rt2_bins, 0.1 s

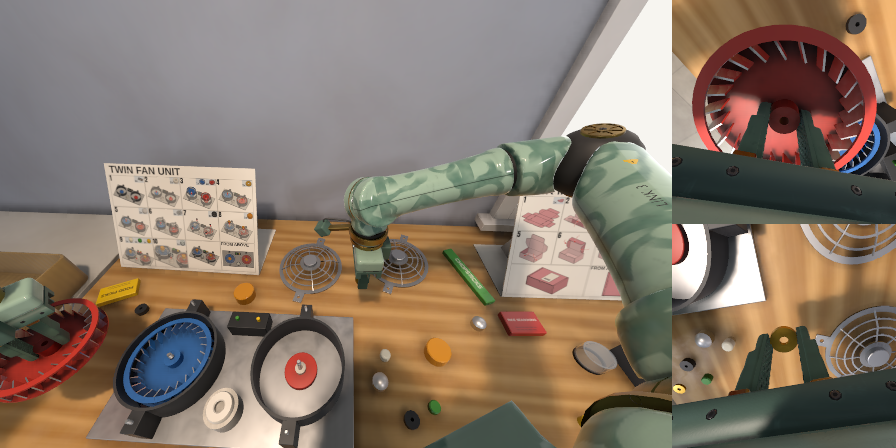R 417 -186 941, 0 1 -100, 95 -31 0, 27. L 460 378 961, 1 0 -100, 38 -93 0, 29. Base. Camera 144 -28 1383, 70 -25 -67, -34 -94 0

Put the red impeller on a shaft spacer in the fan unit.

0 128 128 128 128 128 128 216 122 108 128 128 128 128 212 128 128 128
